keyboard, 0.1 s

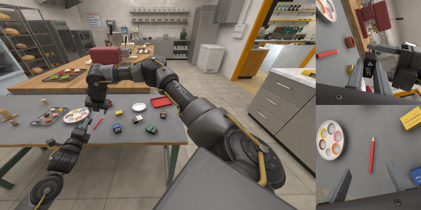R -362 414 506, -41 86 30, 91 37 20, 67. L -379 413 410, -12 0 99, 50 -87 6, 19. Camera 1391, 0 59 81, 100 0 0

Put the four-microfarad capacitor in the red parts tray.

R> a3 r2 s20 e1 j2 L> x18
